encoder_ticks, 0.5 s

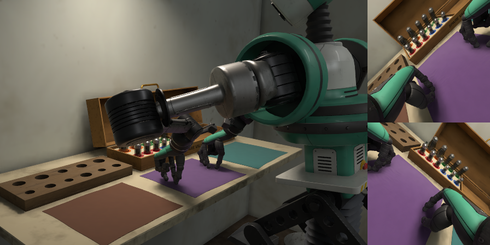R joints -64 145 43 126 32 -51 110, 429 -74 795, -2 6 -100, 98 18 -1, 23, tips 15 26 124, 24 52 126, 6 76 124, -10 40 66, -21 39 60. L joints 74 61 -95 129 28 -61 76, 426 123 794, 0 -5 -100, -98 18 -1, 11, tips 16 -33 122, 22 -45 124, 6 -72 124, -10 -40 65, -22 -39 58. Torso joints 225. Base. Camera -318 892 1209, 66 -72 -21, -73 -68 2
1317,3694,2536,3483,2409,1465,3299,23,15,26,124,24,52,126,6,76,124,-10,40,66,-21,39,60,2893,2738,965,3521,2362,1351,2911,11,16,-33,122,22,-45,124,6,-72,124,-10,-40,65,-22,-39,58,225,0,0,2048

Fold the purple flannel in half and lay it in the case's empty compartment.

1314,3695,2534,3482,2413,1468,3298,0,18,54,115,19,37,120,6,62,121,-10,40,63,-21,39,57,2892,2738,964,3521,2362,1352,2912,3,15,-35,124,23,-47,124,6,-63,125,-10,-40,66,-21,-39,60,225,0,0,2048
